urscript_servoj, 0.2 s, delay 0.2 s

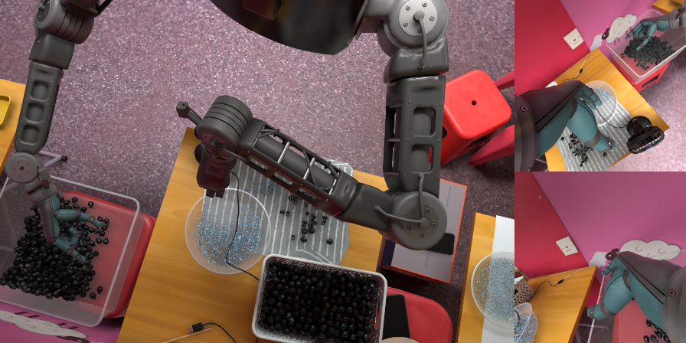R joints 35 39 -46 63 121 -41 -15, 621 -207 101, -11 83 -55, 99 13 -1, 47, tips 15 10 125, 16 101 125, 6 44 74, -10 40 66. L joints 69 31 -75 127 65 -102 98, 349 17 276, -41 -12 -90, -90 -10 42, 74, tips 15 -2 125, 21 -92 126, 4 -92 125, -12 -92 122. Torso joints 190. Base. Camera 529 195 1150, -22 -10 -97, -44 90 1
servoj([0.6083, 0.6892, -0.8047, 1.1010, 2.1134, -0.7205, -0.2579]) # right
rq_move(130) # right
set_thumb([0.015, 0.010, 0.125]) # right
set_index([0.016, 0.101, 0.125]) # right
set_middle([0.006, 0.044, 0.074]) # right
set_ring([-0.010, 0.040, 0.066]) # right
servoj([1.2096, 0.5340, -1.3053, 2.2184, 1.1406, -1.7849, 1.7178]) # left
rq_move(57) # left
set_thumb([0.015, -0.002, 0.125]) # left
set_index([0.021, -0.092, 0.126]) # left
set_middle([0.004, -0.092, 0.125]) # left
set_ring([-0.012, -0.092, 0.122]) # left
set_torso([0.190])
set_base([0.000, 0.000, 0.0000])

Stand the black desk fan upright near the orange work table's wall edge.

servoj([0.6015, 0.6617, -0.7795, 1.0456, 2.1436, -0.7489, -0.3133]) # right
rq_move(137) # right
set_thumb([0.015, 0.013, 0.125]) # right
set_index([0.016, 0.102, 0.125]) # right
set_middle([0.006, 0.043, 0.075]) # right
servoj([1.3608, 0.2653, -1.6024, 2.1509, 1.0935, -1.7415, 2.0155]) # left
set_thumb([0.015, -0.002, 0.124]) # left
set_ring([-0.013, -0.092, 0.122]) # left
set_base([0.000, 0.000, -0.0001])
